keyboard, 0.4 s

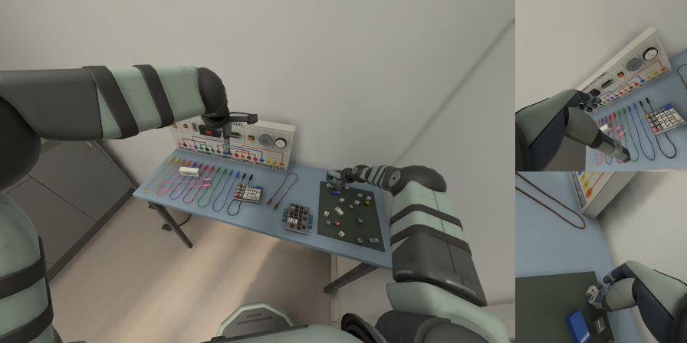R 354 664 530, -1 100 0, -33 -1 94, 5, tips 13 28 105, 13 53 106, 5 36 62, -9 34 56. L -94 323 428, 0 100 0, 13 0 -99, 81, tips 13 10 103, 18 -89 104, 3 -89 105, -11 -90 102. Base. Camera 683, 0 73 68, 100 0 0

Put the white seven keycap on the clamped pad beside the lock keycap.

R> a1 r26 s1 x5 thumb 0 1 -2 index 1 -1 -1 middle 0 0 -3 ring 0 0 -3
